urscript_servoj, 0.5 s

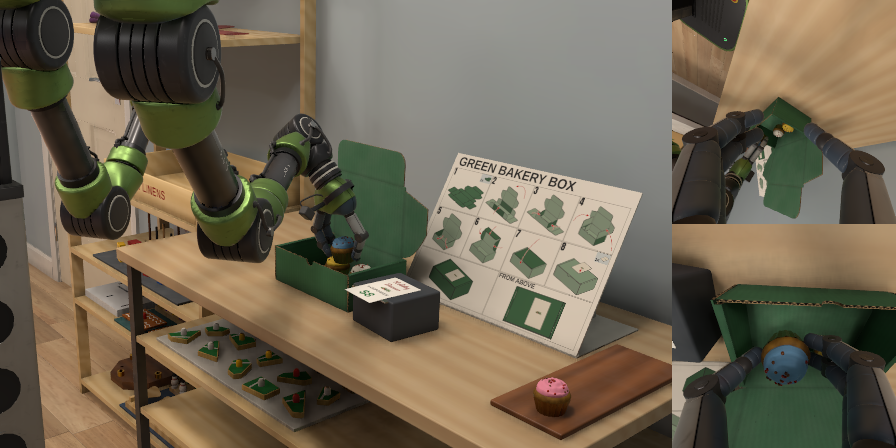R joints -36 34 76 -45 -113 -74, 613 56 99, 24 3 -97, -14 99 -1, 43, tips 0 -30 145, 12 30 146, -12 30 147. L joints 33 21 116 25 -102 -157, 533 380 204, 12 -51 -85, 85 49 -18, 44, tips 0 31 146, 12 -30 146, -12 -30 147. Torso joints 581. Base. Camera -414 -1141 614, 62 73 -28, 77 -64 1
servoj([-0.6265, 0.5982, 1.3236, -0.7920, -1.9652, -1.2994]) # right
rq_move(168) # right
set_thumb([0.000, -0.030, 0.145]) # right
set_index([0.012, 0.030, 0.146]) # right
set_middle([-0.012, 0.030, 0.147]) # right
servoj([0.5760, 0.3644, 2.0177, 0.4322, -1.7830, -2.7344]) # left
rq_move(166) # left
set_thumb([0.000, 0.031, 0.146]) # left
set_index([0.012, -0.030, 0.146]) # left
set_middle([-0.012, -0.030, 0.147]) # left
set_torso([0.581])
set_base([0.000, 0.000, 0.0000])

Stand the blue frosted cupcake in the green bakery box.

servoj([-0.6424, 0.5807, 1.1484, -0.7433, -1.8370, -1.1391]) # right
rq_move(172) # right
set_middle([-0.012, 0.028, 0.146]) # right
servoj([0.5760, 0.3642, 2.0179, 0.4327, -1.7846, -2.7335]) # left
set_middle([-0.012, -0.030, 0.146]) # left
